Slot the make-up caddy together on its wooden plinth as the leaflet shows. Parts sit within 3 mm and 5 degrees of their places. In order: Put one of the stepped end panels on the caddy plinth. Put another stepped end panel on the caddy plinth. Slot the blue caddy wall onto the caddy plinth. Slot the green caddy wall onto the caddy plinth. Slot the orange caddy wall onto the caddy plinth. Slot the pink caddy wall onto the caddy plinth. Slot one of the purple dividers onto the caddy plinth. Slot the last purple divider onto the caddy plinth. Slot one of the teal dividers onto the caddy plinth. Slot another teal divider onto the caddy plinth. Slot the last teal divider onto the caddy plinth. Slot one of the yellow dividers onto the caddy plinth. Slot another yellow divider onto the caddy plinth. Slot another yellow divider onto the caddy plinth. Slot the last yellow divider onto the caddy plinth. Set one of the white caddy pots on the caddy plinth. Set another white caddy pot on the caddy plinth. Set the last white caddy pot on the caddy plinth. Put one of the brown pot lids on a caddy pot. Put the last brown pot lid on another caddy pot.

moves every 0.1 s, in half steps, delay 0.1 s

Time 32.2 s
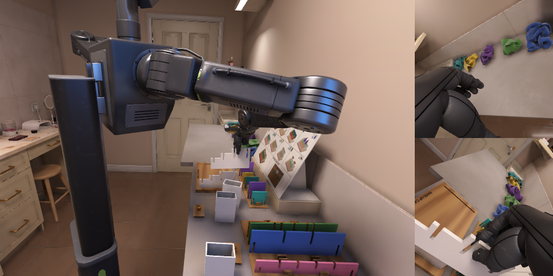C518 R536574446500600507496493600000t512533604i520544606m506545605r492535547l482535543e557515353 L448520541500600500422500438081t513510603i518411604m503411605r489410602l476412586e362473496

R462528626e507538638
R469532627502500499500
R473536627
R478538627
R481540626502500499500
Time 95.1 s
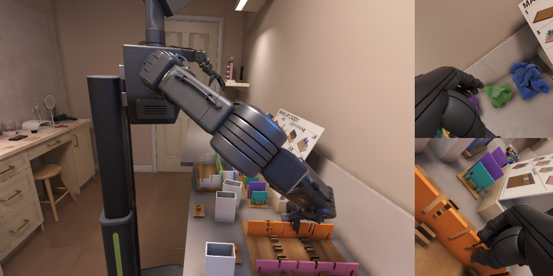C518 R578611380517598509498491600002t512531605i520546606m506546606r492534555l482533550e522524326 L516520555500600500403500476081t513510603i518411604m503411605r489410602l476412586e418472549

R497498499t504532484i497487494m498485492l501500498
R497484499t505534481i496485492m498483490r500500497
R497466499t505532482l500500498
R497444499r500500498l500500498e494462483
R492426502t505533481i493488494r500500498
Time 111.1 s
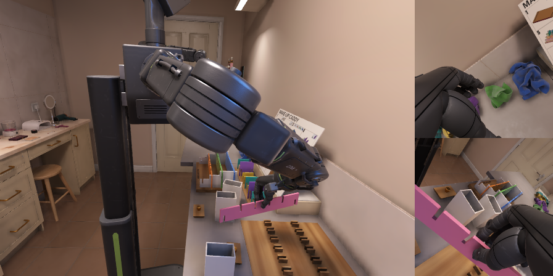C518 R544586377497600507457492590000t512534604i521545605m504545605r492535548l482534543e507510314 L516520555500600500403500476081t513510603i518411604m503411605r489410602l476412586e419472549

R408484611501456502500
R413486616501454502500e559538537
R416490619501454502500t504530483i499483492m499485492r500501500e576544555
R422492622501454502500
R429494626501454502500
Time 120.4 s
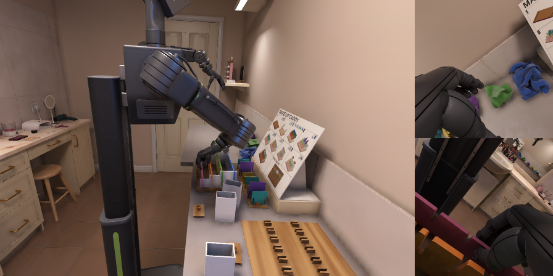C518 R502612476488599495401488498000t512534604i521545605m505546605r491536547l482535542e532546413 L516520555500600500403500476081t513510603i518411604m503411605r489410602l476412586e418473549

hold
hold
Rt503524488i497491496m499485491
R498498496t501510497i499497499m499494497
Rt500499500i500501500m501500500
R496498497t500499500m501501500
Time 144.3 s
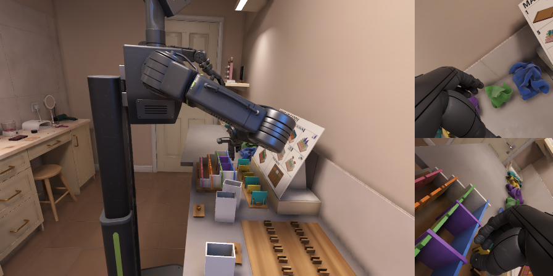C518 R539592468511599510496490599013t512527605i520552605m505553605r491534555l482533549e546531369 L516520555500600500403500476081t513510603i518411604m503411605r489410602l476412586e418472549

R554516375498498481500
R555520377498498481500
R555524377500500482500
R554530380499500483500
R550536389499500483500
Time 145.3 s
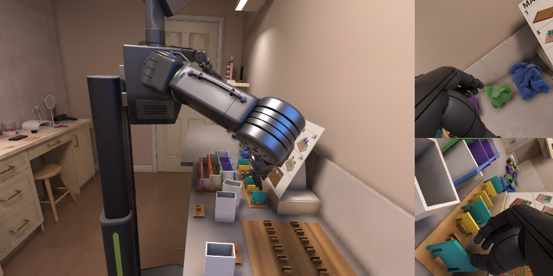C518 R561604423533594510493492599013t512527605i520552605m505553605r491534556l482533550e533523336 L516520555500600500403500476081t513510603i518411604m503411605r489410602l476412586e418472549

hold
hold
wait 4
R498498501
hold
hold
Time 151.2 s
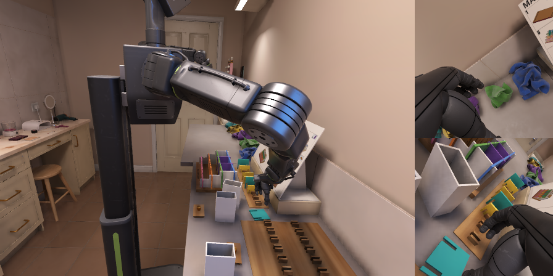C518 R560607409505600498486503599055t513506604i520573605m505573606r492534555l482533550e535516336 L516520555500600500403500476081t513510603i518411604m503411605r489410602l476412586e418472549

R498544486494498507500
R498528490
hold
R499504498500500500500
R499500498
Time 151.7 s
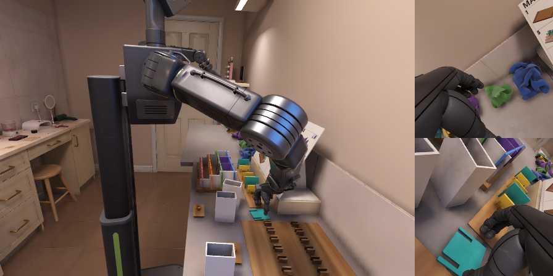C518 R560614407501600495484505599055t513506604i520573605m505573606r492534555l482533550e535522339 L516520555500600500403500476081t513510603i518411604m503411605r489410602l476412586e418472549

hold
hold
R497510499
R497522499501500502500
R497528499
R497528499
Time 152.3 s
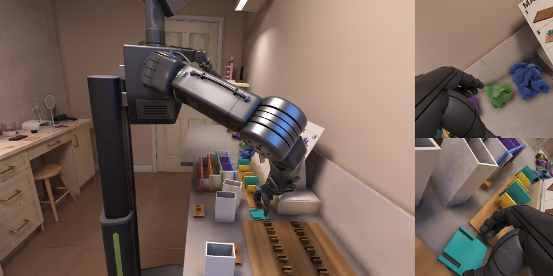C518 R559617407500600496484504599055t513506604i520573605m505573606r492534555l482533550e535524340 L516520555500600500403500476081t513510603i518411604m503411605r489410602l476412586e418472549

hold
hold
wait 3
R499500498
R499502498
hold
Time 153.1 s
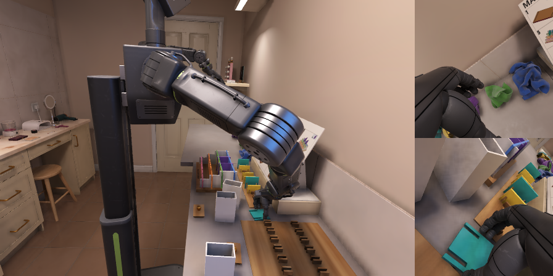C518 R560619407500600496484504599055t513506604i520573605m505573606r492534555l482533550e535526340 L516520555500600500403500476081t513510603i518411604m503411605r489410602l476412586e418472549

Rt500506500i500494500m500495499
hold
Ri500494500m500495500
Rt500505500i500495500m501500500
Rt500504500i500495500
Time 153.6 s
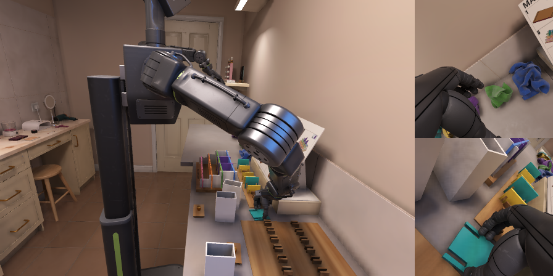C518 R560620407500600496484504599046t512510604i520567605m505569605r492534555l482533550e535526341 L516520555500600500403500476081t513510603i518411604m503411605r489410602l476412586e418472549

Rt500506500i500497500m500497500
Rt501518497i499491499m499490498r500500498l500500498
Rt503530493i499485498m499485497
Rt503533491i499483497m499483496r500500497l501500498
Rl501501498
Rr500500498
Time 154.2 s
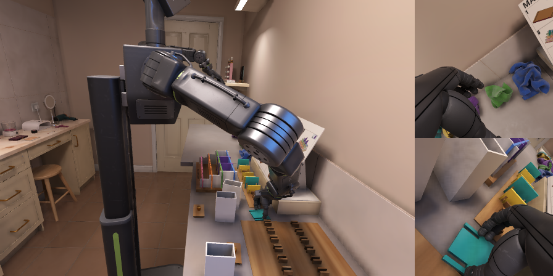C518 R560620407500600496484504599045t511511605i520567605m505569605r492534553l482533548e535526341 L516520555500600500403500476081t513510603i518411604m503411605r489410602l476412586e418472549

Rr500500498l500500498
Rr500500498l500500498
hold
Rt504533490r500500498l500500498
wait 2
R497486499r499501499l500501499
R497470499
R497444499
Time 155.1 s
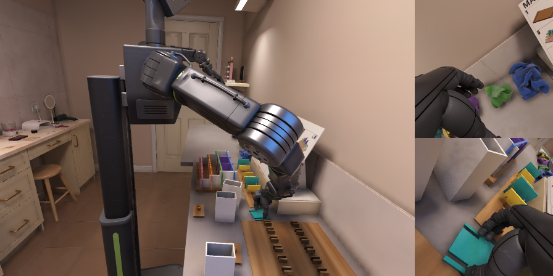C518 R560619407500600496484504599044t511511605i520567605m505569606r492534548l482534544e535526340 L516520555500600500403500476081t513510603i518411604m503411605r489410602l476412586e418473549

R499424503499498498500
R495402518496492495500r500501499
R492392535491484491500e518434500
R489396556485476487500e533432524
R487408572481470482500e544438548
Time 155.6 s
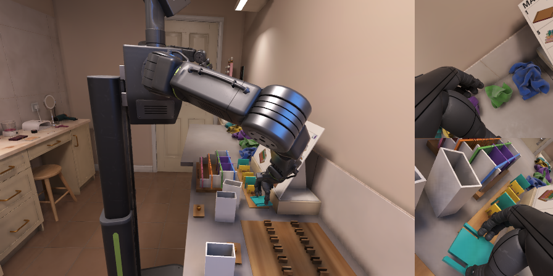C518 R559603410503600494481507598044t511511605i520567605m505569606r491535547l482535543e536516337 L516520554500600500403500476081t513510603i518411604m503411605r489410602l476412586e418472549

R486426579480466481500e550444565
R485440582481464478500
R483454583482464475500
R483462581484464475500
R483470581487464473500
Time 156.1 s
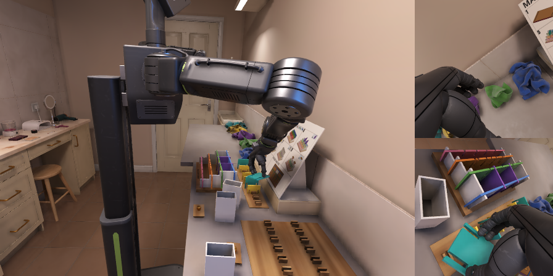C518 R557587426521596483460524588044t510511605i520567605m505569606r491536547l482535543e545504350 L516520555500600500403500476081t513510603i518411604m503411605r489410602l476412586e418473549

R483474581489464472500
R483480581491464471500
R484482578493464470500e520482594
R484486578495464469500e514482597
R483488576496464469500
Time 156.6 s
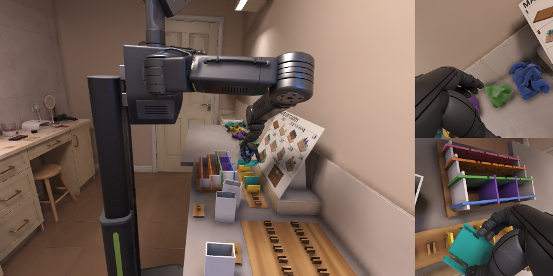C518 R554582446547587484444543571044t510511605i520567605m505569606r491536547l482535543e553499374 L516520555500600500403500476081t513510603i518411604m503411605r489410602l476412586e418473549

R483490576498464468500
R483492576501464469500
R485494576504464470500
R485496576504464470500e497516565
R486498575505464469500e497530559
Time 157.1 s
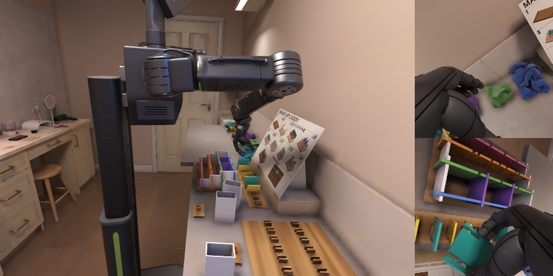C518 R552579463568573499439558555044t510511605i520567605m505569606r491536547l482535543e553498391 L516520555500600500403500476081t513510603i518411604m503411605r489410602l476412586e418473549

R485500576508464470500e492530554 Le504500503
R485502573511464471500
R485500573513464472500
R487502568512466474500
R489504561513470476500
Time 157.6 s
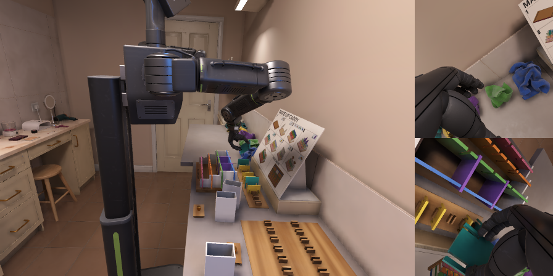C518 R550579479579558520440567544044t510511605i520567605m505569606r491536547l482535543e551503400 L516520555500600500403500476081t513510603i518411604m503411605r489410602l476412586e418473549

R491504546511476482500
R492502530508482489500
R496500515506490493500
hold
hold
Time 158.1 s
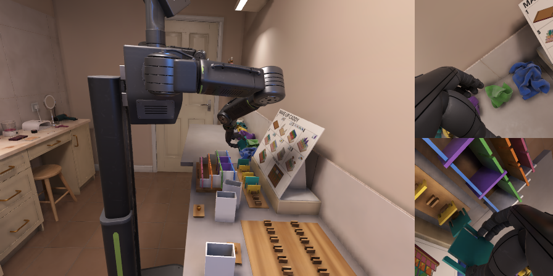C518 R549580489581546537441571538044t510511605i520567605m505569606r491536547l482535543e550506405 L516520555500600500403500476081t513510603i518411604m503411605r489410602l476412586e418473549

hold
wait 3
R497498495
hold
hold
hold
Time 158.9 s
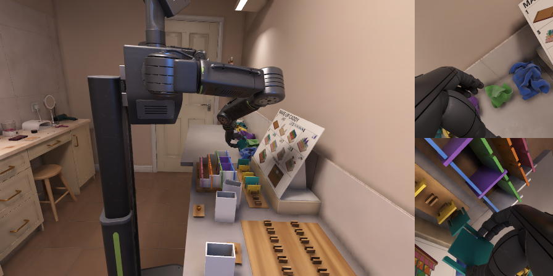C518 R548580489581545538442572539044t510511605i520567605m505569606r491536547l482535543e550506405 L516520555500600500403500476081t513510603i518411604m503411605r489410602l476412586e418473549

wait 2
Li501500500r500507501l500501501
Lm501500500r500532497l501517506
Li502500500m502500500r501553476l505543499
Lr502545460l506552476
Lr501521460l504534460
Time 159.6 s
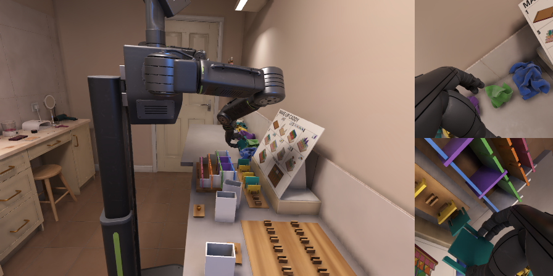C518 R548580489581545538442572539044t510511605i520567605m505569606r491536547l482535543e550506405 L516520555500600500403500476081t513510603i519411604m505411605r491456589l480445590e418473549

hold
Lr500500494l500499485
Lr500500498l500499497
L502504490498498501500t500495501i500508501m500506500r500500498l500500498
L509516481495496503500t500489501i500514501m500511500
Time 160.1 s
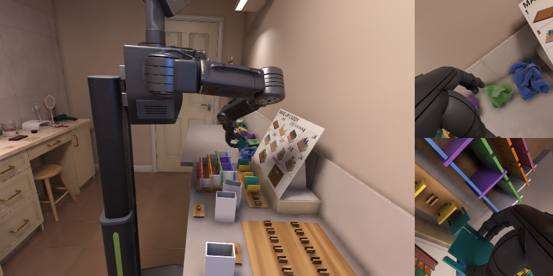C518 R548580489581545538442572539044t510511605i520567605m505569606r491536547l482535543e550506405 L516520555500600500403500476081t513510603i520412604m505411605r491466558l482467551e418473549

L521532468488494503500t500489501i500513500m500512500
L530546455483492506500t500488500i500511500m500512500
L537556447477490507500t500488500i500512500m500512500
L539562442475488507500t500488500i500512500m500512500
L539564442475488507500t500488500i500512500m500512500
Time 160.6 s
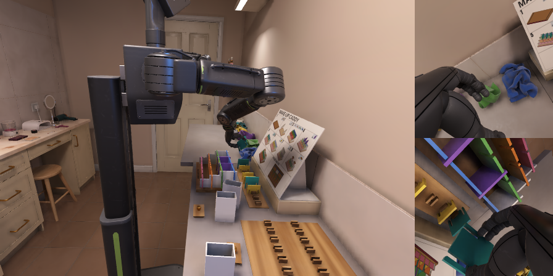C518 R548580489581545537442572539044t510511605i520567605m505569606r491536547l482535543e550506405 L522528547496599488404493471048t513492605i520433605m505430605r491466556l482467550e425476554

L538564440477488507500t500489500i500510500m500512500
L539562442477488507500t500490500i500505500m500505500
L539562442476486505500t500497500i500503500m500505500
L539562442474486506500t500496500m500504500
L538564440474486506500t500497499i500503499m500502499r500500499
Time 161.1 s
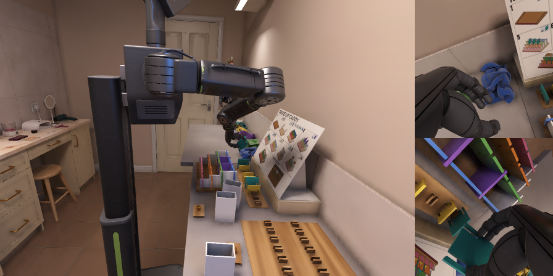C518 R548580489581546537442572539044t510511605i520567605m505569606r491536547l482535543e550506405 L531542535493595470408482465023t513479605i520444605m505443605r491466556l482467550e438496562

L538564440474488506500t501490497i499506498m500505498r500500498l501499498
L540564439476488505500t500499500i500501500m500501500r501500500l501500500
L540564439476488505500t500495499i500502500m500503500r500500499l500500499e550578483
L538564440475488503500t500492498i500503499m500504499r500500498l500500498e544564482
L538564440475488503500t500503501i500498501m500498501r500500501l500500501e541560479
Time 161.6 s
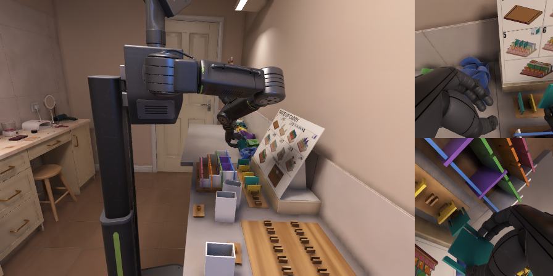C518 R548580489581545537442572539044t510511605i520567605m505569606r491536547l482535543e550506405 L540556522493587451413471461012t513472603i520448605m505448605r492467555l482467549e450521560

L538564440475488503500m500497501r500500501
L537560443477488502500
L533556447478488501500
L526550448483490501500
L517542446
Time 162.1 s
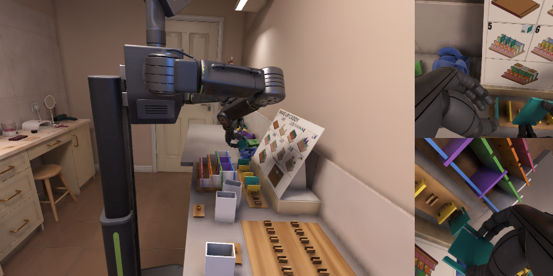C518 R549580489581546537442572539044t510511605i520567605m505569606r491536547l482535543e550506405 L549570509496576435417461459018t513476605i520446606m505446605r492467555l482467550e459537554

L508532446
L504524452
L501516464
hold
hold
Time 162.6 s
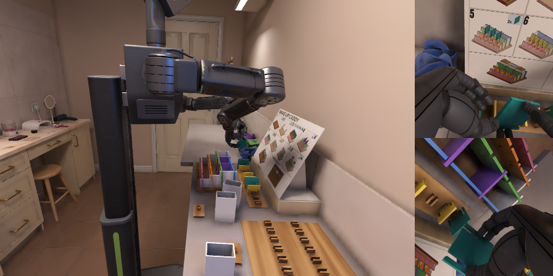C518 R548580489581545538442572539044t510511605i520567605m505569606r491536547l482535543e550506405 L550576501497575434418460459018t513476605i520446606m505446605r492467555l482467550e462542550

L498500496
hold
hold
hold
L498498496
L497496495
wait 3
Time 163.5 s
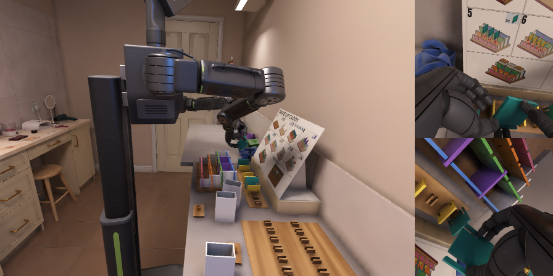C518 R548580489581545538442572539044t510511605i520567605m505569606r491536547l482535543e550506405 L550576500497575434418461459018t513476605i520446606m505446605r492467555l482467550e463543550

L498504490
L499508483
L500512476
L500512476
L501510478501502497500
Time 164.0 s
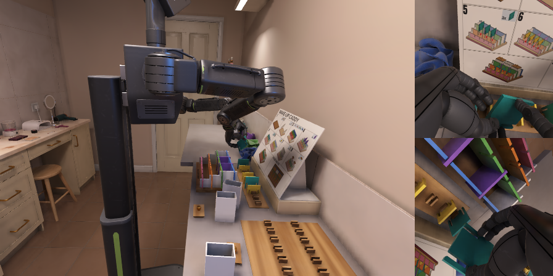C518 R548580489581546538442572539044t510511605i520567605m505569606r491536547l482535543e550506405 L550577497497575434418461459018t513476605i520446606m505446605r492467555l482467550e463544549

L500508480
L500504487
L498502492500500500500
hold
Lt500497500i500504500m500503500
Lt500494500i500506500m500505500
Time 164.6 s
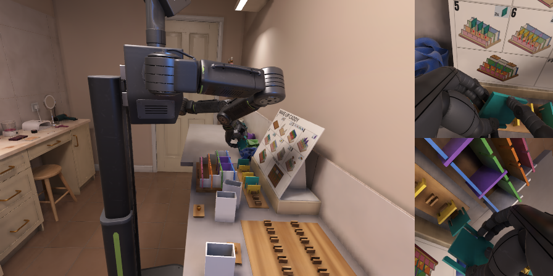C518 R548580489581545538442572539044t510511605i520567605m505569606r491536547l482535543e550506405 L551579495497575434417461460018t513476605i520446606m505446605r492467555l482467550e464546547

L498498496i500507500m500505500
Lt500495500i500507500m500505500
Lt500495500i500507499m500505500
Lt500495500i500505499m500505500
Lt500498500i500502499m500505500
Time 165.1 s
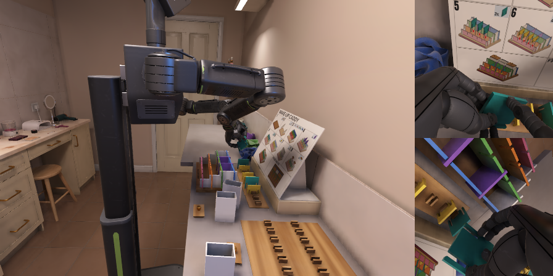C518 R548580489581546538442572539044t510511605i520567605m505569606r491536547l482535543e550506405 L551579495497575434417461460003t513469605i520454606m505453606r492467555l482467550e464546547

Lt501488495i498508497m500505497l500500499
Lt502476488i496514494m499510493r500500498l500500498
Lt504467481i495519491m498515490l501500498
Lt504469482r500500497l501500498
Li496519491l501499498
Lt504470483r500500498
Lr500500498l500500498
hold
Lr500500498l500500498
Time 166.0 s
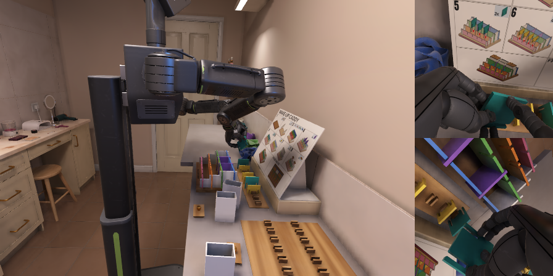C518 R548580489581545537442572539044t510511605i520567605m505569606r491536547l482535543e550506405 L551579495497575434417461460000t513467604i520455606m507455605r492467551l482467546e464546547

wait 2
Rt504529493i499486498m499485496 Lt504470483r500499498l500499499
Rt503514499i499496500m500494499r500499502l501499503
Rt502496500i500507500m500505499r500499506l500499503
Rt502489500i500511500m500509500r500499507l500499505
Rt502487499i500513499m500510499r500499505l500499504 Lr500499499l500499499
Rt501488499i500506500m500505500l501499503
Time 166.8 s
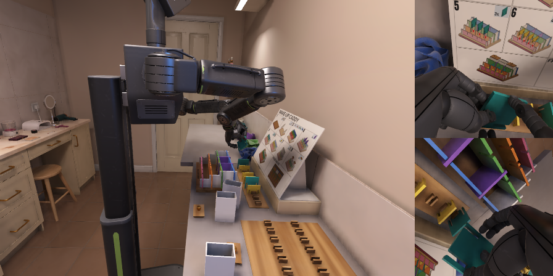C518 R548580489581545537442572539057t512506605i520575606m505575605r492534553l482533548e550506405 L551579495497575434417461460000t513467604i520455606m507455605r492466548l482466544e464546547

Rt500495500r500500501
Rt500500501r500500501l500500501
Rt500502500 Lt505470483r499499500
Rt500502500
R496496495
R487492491t500501500
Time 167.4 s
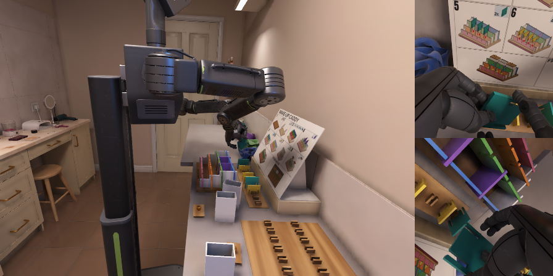C518 R548580489581545538442572539066t513500605i520578606m505578605r492534556l482533550e550506405 L551579495497575434417461460000t513467604i520456606m507455605r491464547l482465543e464546547

R471484485
R454474477
R443466472
R433460465
R428460465
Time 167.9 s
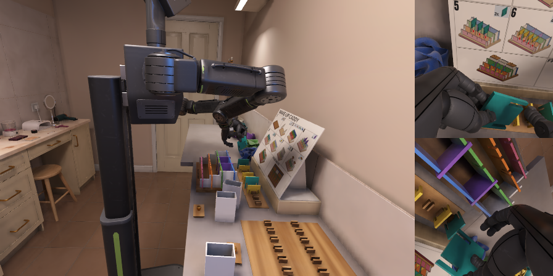C518 R542576486581545538442572539065t513501605i520578606m505578605r492534556l482533550e550505404 L551579495497575434417461460000t513467604i520456606m507455605r491464547l482465543e464546547

R428460465
R437466470
R451472476
R466480485
hold
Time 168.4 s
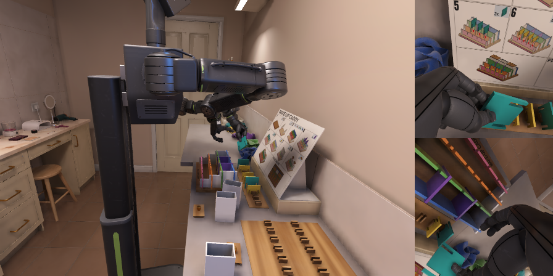C518 R528568480581545538442572539065t513501605i520578606m505578605r492534556l482533550e550502404 L551579495497575434417461460000t513467604i520456606m507455605r491464547l482465543e464546547

hold
hold
hold
R507496488499506503500
R519494475495514504500
R537490461495524509500e508480465
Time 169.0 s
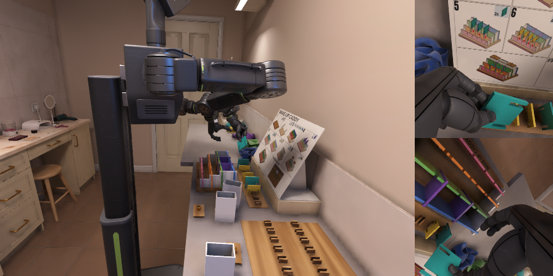C518 R527567479581546537442571539065t513501605i520578606m505578605r492534556l482533550e550502405 L551579495497575434417461460000t513467604i520456606m507455605r491464547l482465543e464546547

R551488450494532511500e509478454
R562486440493538514500
R568484433494542516500
R571484429494544516500
R570484428497546517500
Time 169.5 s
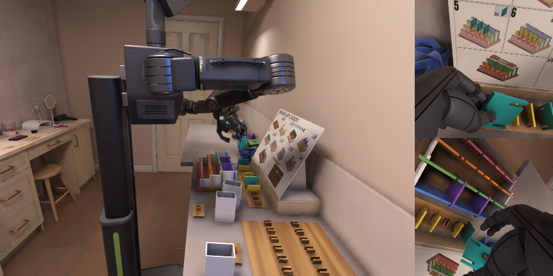C518 R538565468583554516446568549065t513501605i520578606m505578605r492534556l482533550e552498394 L551579495497575434417461460000t513467604i520456606m507455605r491464547l482465543e464546547

R568484428497546517500
R567484427500546518500
R566484428500544518500
R563482427501544517500
R558482426501544517500
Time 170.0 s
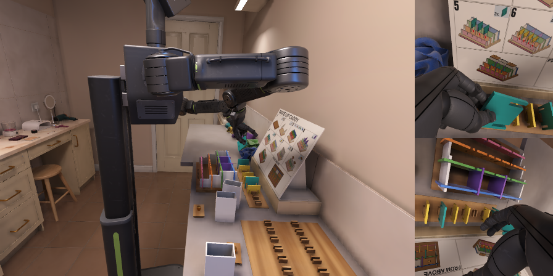C518 R553562452575565488456563564065t513501605i520578606m505578605r492534556l482533550e553495377 L551579495497575434417461460000t513467604i520456606m507455605r491464547l482465543e464546547

R556484425503546516500
R550484424506546517500e482494429
R548484423506546517500e480490434 Lt505470483i495518491m497516490
R543484422508544516500
R541484421508544516500
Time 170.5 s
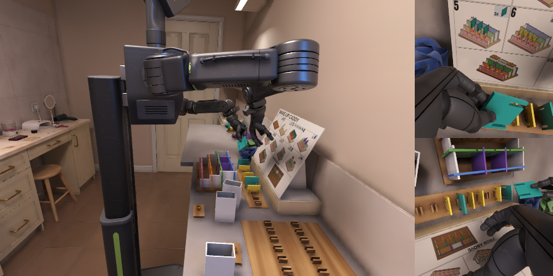C518 R566559434556575466474555579065t513501605i520578606m505578605r492534556l482533550e549493359 L551579494497575434417461460000t513467604i520456606m506455605r491464547l482465543e464546547

R536484421509546514500
R531484419510546513500 Lm498515491
R524484418512544512500
R521484417512544512500
R517484417514544511500
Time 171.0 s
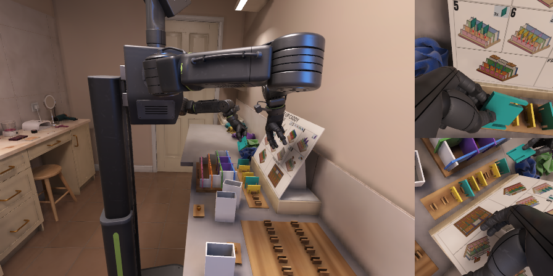C518 R572556419537583458494548588065t513501605i520578606m505578605r492534556l482533550e543494346 L551579494497575434417461460000t513467604i521456606m506455605r491464547l482465543e464546547

R511486415514546511500
R505486416515546508500e446500432
R500486414515544508500
R495484414516544506500
R491484414516544506500
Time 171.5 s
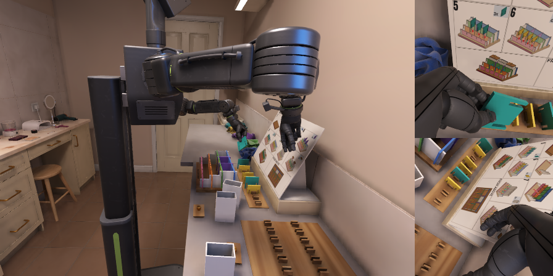C518 R574553399514590459523537590065t513501605i520578606m505578605r492534556l482533550e529495328 L551579494497575434417461460000t513467604i521456606m506455605r491464547l482465543e464546547

R485484412516546506500
R480486410517546503500
R476486410517544503500
R471486410518544500500
R468484409517544499500
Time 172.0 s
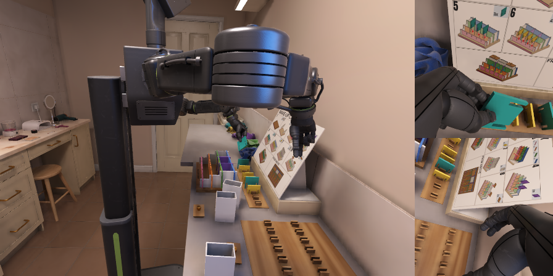C518 R571551382500595468549528583065t513501605i520578606m505578605r492534556l482533550e515499317 L551579494497575434417461460000t513467604i521456606m506455605r491464547l482465543e464546547

R464484409517544499500
R460486409516544497500
R458486409516544497500
R453486409515546495500
R451486408515546493500
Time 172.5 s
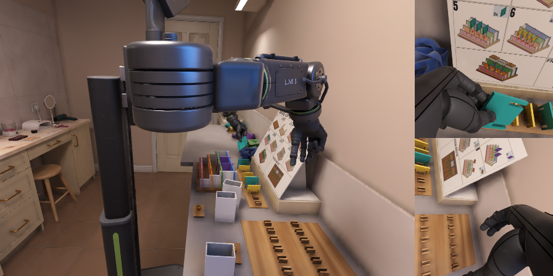C518 R564548363494598482574517566065t513501605i520578606m505578605r492534556l482533550e492504308 L551579494497575434417461460000t513467604i521456606m506455605r491464547l482465543e464546547

R448486407515546491500
R448486407515544491500e383536508
R449486414514542491500
R452488421511538490500
R460490437507530492500
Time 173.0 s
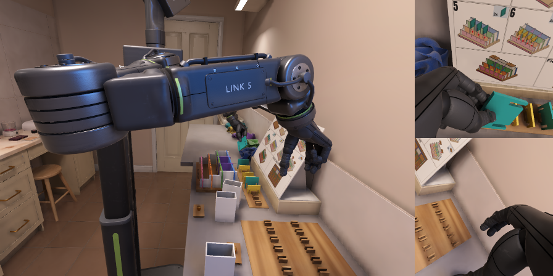C518 R552545342497600497593504536065t513501605i520578606m505578605r492534556l482533550e462512309 L551579494497575434417461460000t513467604i521456606m506455605r491464547l482465543e464546547

R470492454504522494500
R481496474503514496500
hold
R496498497
hold
